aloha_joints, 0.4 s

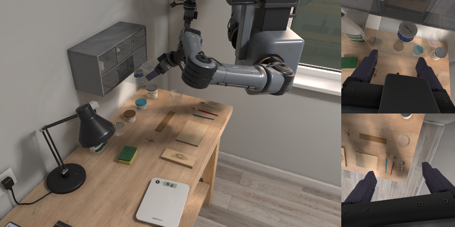R joints 14 128 22 133 -74 49 -25, 310 -329 1318, 12 9 -99, -14 -98 -11, 94. L joints 105 20 -88 118 -72 -29 157, 498 -55 1223, 65 -36 -67, -49 -87 0, 81. Torso joints 576. Base. Camera 526 1180 1872, -7 -81 -58, -100 9 0
[1.837, 0.342, -1.529, 2.053, -1.265, -0.498, 2.743, 0.87, 0.250, 2.226, 0.381, 2.324, -1.298, 0.858, -0.428, 1.00, 0.576, 0.000, 0.000, 0.000]

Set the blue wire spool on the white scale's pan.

[1.837, 0.341, -1.527, 2.053, -1.265, -0.497, 2.740, 1.00, 0.250, 2.226, 0.382, 2.324, -1.298, 0.858, -0.428, 1.00, 0.576, 0.000, 0.000, 0.000]
